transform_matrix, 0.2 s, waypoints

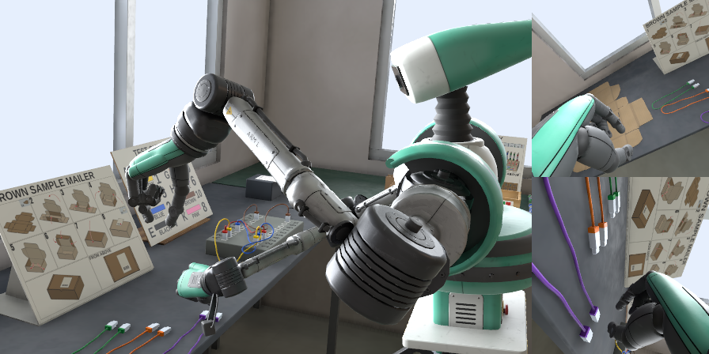R 542 -110 44, 8 -79 -60, 100 5 6, 10, tips 15 29 124, 15 64 125, 6 44 74, -10 41 66, -22 39 60. L 421 319 360, 3 -14 -99, -100 -4 -3, 9, tips 15 -30 124, 16 -64 125, 6 -44 74, -10 -40 66, -21 -39 60. Base. Camera -43 1170 635, 33 -92 -21, -94 -34 6
right matrix: 0.015 0.997 0.080 0.542 0.605 0.055 -0.794 -0.110 -0.796 0.060 -0.602 0.044; gripper: 0.010; thumb: 0.015 0.029 0.124; index: 0.015 0.064 0.125; middle: 0.006 0.044 0.074; ring: -0.010 0.041 0.066; little: -0.022 0.039 0.060
left matrix: 0.041 -0.999 0.033 0.421 -0.989 -0.045 -0.140 0.319 0.141 -0.027 -0.990 0.360; gripper: 0.009; thumb: 0.015 -0.030 0.124; index: 0.016 -0.064 0.125; middle: 0.006 -0.044 0.074; ring: -0.010 -0.040 0.066; little: -0.021 -0.039 0.060
base: 0.000 0.000 0.000

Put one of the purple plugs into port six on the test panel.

right matrix: 0.013 0.997 0.078 0.542 0.605 0.055 -0.794 -0.110 -0.796 0.058 -0.602 0.044; gripper: 0.008; thumb: 0.015 0.031 0.124; index: 0.015 0.063 0.125; little: -0.021 0.039 0.060
left matrix: 0.042 -0.999 0.033 0.421 -0.989 -0.046 -0.138 0.319 0.140 -0.027 -0.990 0.360; gripper: 0.010; index: 0.015 -0.064 0.125; middle: 0.006 -0.044 0.073; ring: -0.010 -0.040 0.065
